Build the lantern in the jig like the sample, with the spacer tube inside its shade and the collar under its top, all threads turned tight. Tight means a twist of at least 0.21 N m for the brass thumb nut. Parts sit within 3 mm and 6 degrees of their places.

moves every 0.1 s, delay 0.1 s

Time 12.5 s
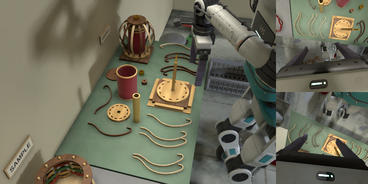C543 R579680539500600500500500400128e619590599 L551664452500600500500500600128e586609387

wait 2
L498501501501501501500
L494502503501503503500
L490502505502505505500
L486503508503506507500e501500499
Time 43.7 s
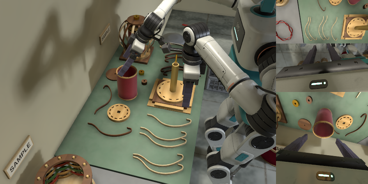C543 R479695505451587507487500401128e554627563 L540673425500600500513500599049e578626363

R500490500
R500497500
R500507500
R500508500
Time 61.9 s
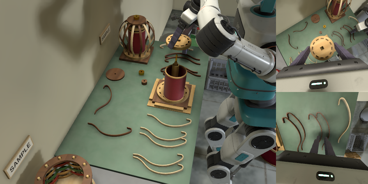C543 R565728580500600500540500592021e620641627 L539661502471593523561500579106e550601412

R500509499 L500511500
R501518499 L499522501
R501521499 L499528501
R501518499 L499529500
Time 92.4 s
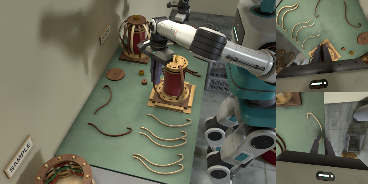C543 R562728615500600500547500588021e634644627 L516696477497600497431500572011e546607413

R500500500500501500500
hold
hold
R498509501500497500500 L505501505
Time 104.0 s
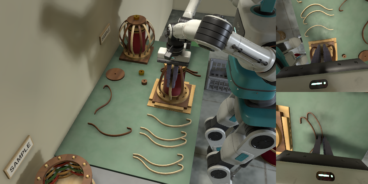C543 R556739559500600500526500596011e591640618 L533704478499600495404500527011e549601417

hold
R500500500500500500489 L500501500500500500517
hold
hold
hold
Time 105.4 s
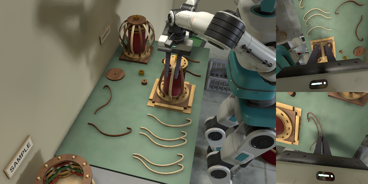C543 R555717558497600492509508599004e604633623 L533682477498600499406498534037e557594407

R497449492490476505500 L503460512514524502500e510504474
R494450487489475507500 L504466518517529504500
R491452482488474509500 L505469523519534506500
R488454476488472512500 L507471525521536509500
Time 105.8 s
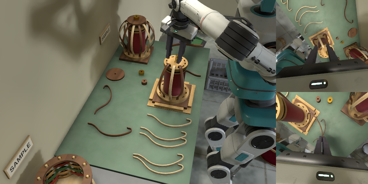C543 R554695554493596474471523593004e611631625 L535665483498597523426483565039e560599395

R485456471488472514500e496491497 L507470525522536512500
R484458468488472515500 L507470524521533515500e501521480
R484458468488471515500 L506471523521530516500e501519483
R485460466487472516500 L506475520519526515500
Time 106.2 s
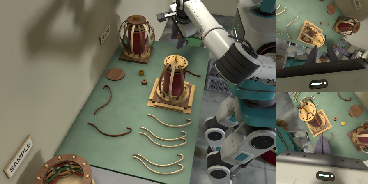C543 R547675541489588454431526567004e608627623 L538652494500585553473448581039e560608386

R486465461487473517500 L504480515515521513500
R489473458489476517500 L503485511511515510500
R491481459490480515500 L502490507507509506500
R494489466492485512500 L503500508504505503500
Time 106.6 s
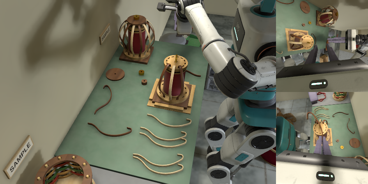C543 R542661524490576436406514531004e598627619 L540644500503572569506431572039e559614383

R497495477495491508500 L502511514
R499498487497496505500 L503519520
L503523523
L503522521e491497515
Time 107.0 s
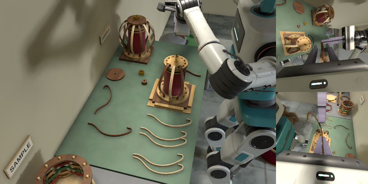C543 R540659515491571430402505518004e595627618 L541649506504570571510429570039e555615388

L502516516
R500500500 L501509510
L501504504
L500501500
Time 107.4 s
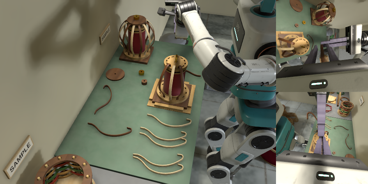C543 R540659515490571430402505519004e595627618 L542655513504570571509429570039e553614391

hold
hold
L500500500
hold
hold
L500500500500500500460
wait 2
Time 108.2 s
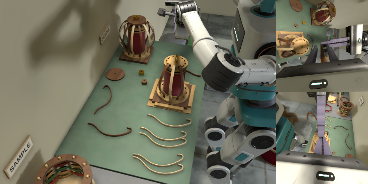C543 R540659515490571430402505519004e595627618 L542655512504570571509429570031e553614391

hold
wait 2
R500500500500500500520
hold
hold
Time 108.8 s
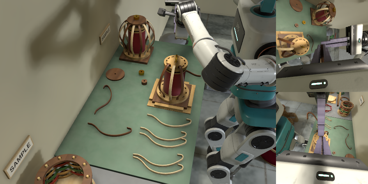C543 R540659515490571430402505519006e595627618 L542655512504570571509429570011e553614391

hold
hold
hold
R500495505e504496501
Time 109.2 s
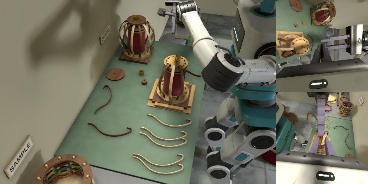C543 R541659515490571430402505519024e595627618 L542655512504570571509429570011e553614391

R501486514
R504488522502504497500 L501499499498497498500
R508501528505511491500 L502497497496493494500
R511519528508518485497 L503495493493487490500
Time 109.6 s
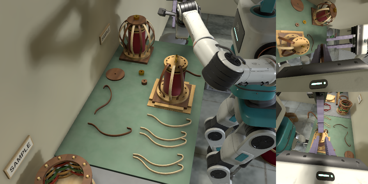C543 R542656524489574433404510527024e601626620 L542655512504572569503431572011e553612391

R513538524511524481500 L504494489490480485500
R513548522513528479500 L507493487487474481500
R514551522513529479500e503498501 L509492485484469478500e515465515
R514550521513529481500e501497500 L511492484483464478500e518462518
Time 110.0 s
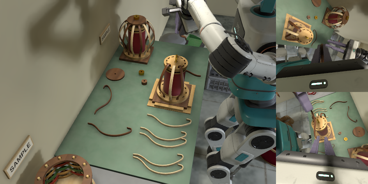C543 R548675534491587451429529564021e605627622 L545652506501584555458451576011e558600396

R514549521513531484500 L513492484483462479500e519465519
R514549521514532486500 L514493484483461481500e521467521
R514549522514533488500 L515493486484459484500
R513549522514533489500 L516493489484458487500
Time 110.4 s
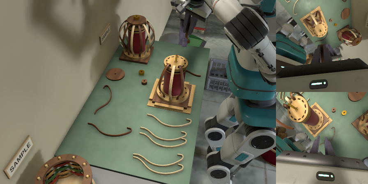C543 R555700545494597477480522596021e604627621 L552648499501596529407489536011e568585404

R513549520514533490500 L518493491484458488500e525472528
R511549517513530492500 L518493493485457490500e520478529
R508549512511526494500 L517493495485456493500e510487527
R504542507508520497500 L517495496487456495500e503494523
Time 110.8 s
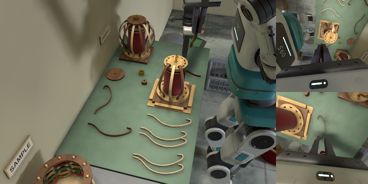C543 R559719551499600494520506598021e594630618 L559645496501600509402503480011e576576417

R501530503506513499500 L517499495489455496500e499497516
R500517501503507499500 L516503493492455497500e497500508
R501507500501503500500 L514507492495456498500e497502499
R500501500 L512518494498462499500e497503495
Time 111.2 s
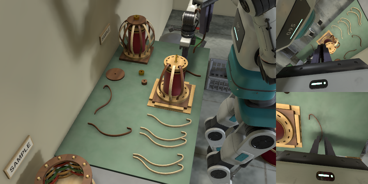C543 R560728552500600500533500595021e588632615 L566647493504600498442501419011e575576420

L511534496499471500500
L510546498499479500500
L509551501500485500500
L508554501500489500500
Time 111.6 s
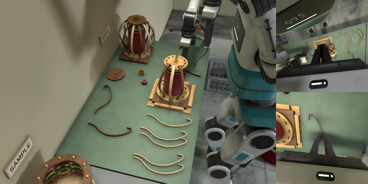C543 R559728552500600500533500595021e588632615 L570664492505600498467500406011e574576422

L507554500501494500500
L506553499501497500500e492504520
L505551499e492504525
L504543499
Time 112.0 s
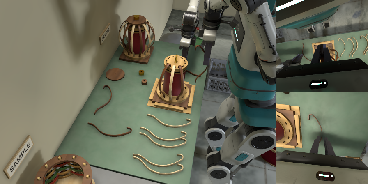C543 R559728552500600500533500595021e588632615 L573688492505600498473500404011e570578431

L503529499
L502515499
L501505500
hold
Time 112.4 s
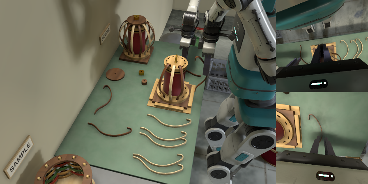C543 R559728552500600500533500595021e588632615 L574697492505600499473500404011e569579437

hold
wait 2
R501509500 L492501502
R501518499 L484503504
R501521499 L481504505499500500500
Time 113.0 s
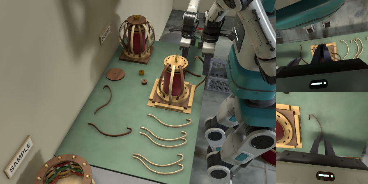C543 R560731552500600500532500595021e587634615 L571697492505600499473500404011e567580437

R500519499 L482503505
R501515500 L486503504
R501511500 L490504503
R500506500 L495506501
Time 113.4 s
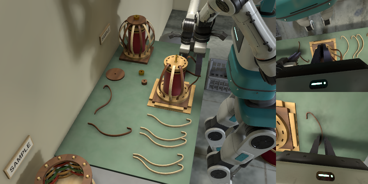C543 R560738551500600500532500595021e585638614 L564698494505600498473499404011e564583438

L498507501
L500507500
L500508500
L500508500
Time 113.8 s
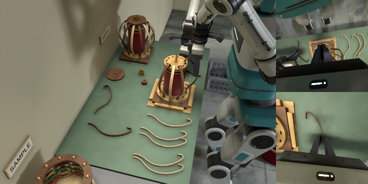C543 R560739551500600500532500595021e585638614 L564701495505600498473499404011e563584440

L500508500
L500505500
hold
hold
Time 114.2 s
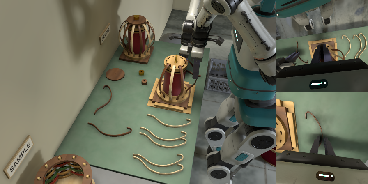C543 R560739551500600500532500595021e585638614 L564704495505600498473499404011e562585442

R500500500500500500479 L500500500500500500517
hold
hold
hold
hold
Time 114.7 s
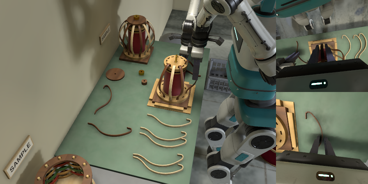C543 R560739551500600500532500595015e585638614 L564704495505600498473499404028e562585442

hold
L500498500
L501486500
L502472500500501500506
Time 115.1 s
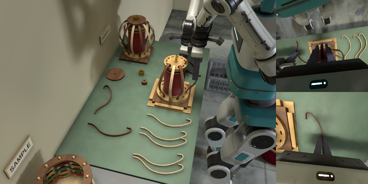C543 R560739551500600500532500595005e585638614 L564703495505600498473499404028e563584440

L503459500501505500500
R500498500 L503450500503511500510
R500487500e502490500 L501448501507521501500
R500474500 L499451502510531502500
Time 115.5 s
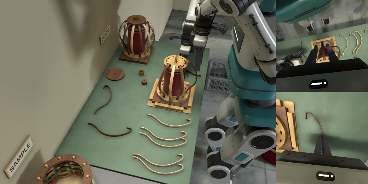C543 R560738551500600500532500595005e586636614 L565684495504600501461503408038e567580426

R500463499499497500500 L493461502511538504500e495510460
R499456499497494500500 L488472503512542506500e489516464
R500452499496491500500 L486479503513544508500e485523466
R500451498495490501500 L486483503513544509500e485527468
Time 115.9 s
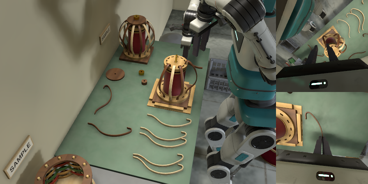C543 R560721551499600497527503596005e594628617 L561668496502598518416511447038e563587409

R500451497495489501500 L485484503512543511500e487528473
R499451497495487502500 L485483504512543513500e489527475
R496451496494485503500 L485483503513542515500e491526477
R493452494492482505500 L485483503513541518500e493525478
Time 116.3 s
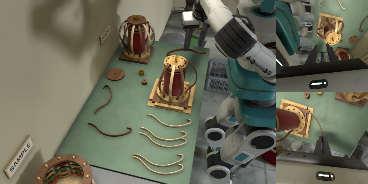C543 R559696550496599487505513599005e603624621 L554660497502593538402495518038e558599397

R490454491491478508500 L485483503513541519500e494526481
R486456487489474511500 L485483504513540520500e494527483
R482459484487470513500 L485483503513538523500e496524485
R480462481486467515500 L485483503512537525500e497522486
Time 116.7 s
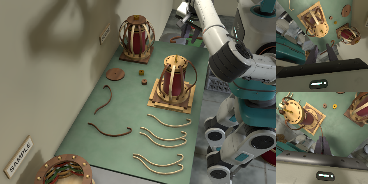C543 R553677544489594468464526590005e609623622 L547652499502584554435460565038e555611389

R480464479486466517500 L486483503512535526500e498521489
R481467476486466518500 L486484503512532525500e498521490
R482473471486468518500 L489486502510527522500
R484479467487471517500 L492489501508521517500
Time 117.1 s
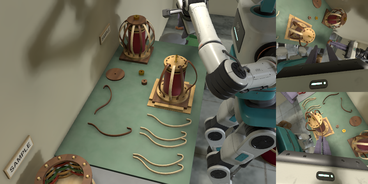C543 R546663535488584447424527559005e606625622 L542646500502575566484435574038e554619385

R488489464490476516500 L494493501505514511500
R492497462492482514500 L497497502503509507500
R496501469494489510500 L501507509
R498503480496494506500 L502516517
